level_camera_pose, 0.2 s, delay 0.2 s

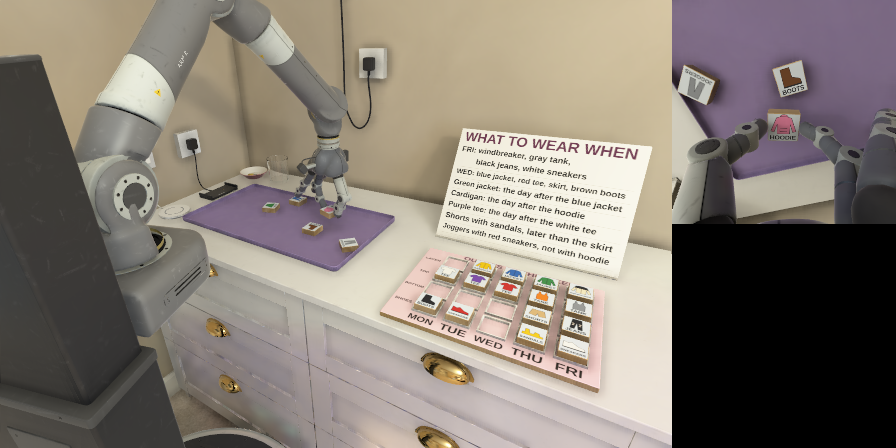R -35 464 1040, -2 100 3, -63 -4 78, 41, tips 0 -34 176, 30 119 162, 0 31 178, -30 116 164. Base. Camera 533, -2 45 89, 100 4 0
R491616510498600503437496578041t500500500i500500500m500500500r500500500 B500500500

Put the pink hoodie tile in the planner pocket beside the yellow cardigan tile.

R508614497499600504494496600037t500501500i500501499m500498499r500501500
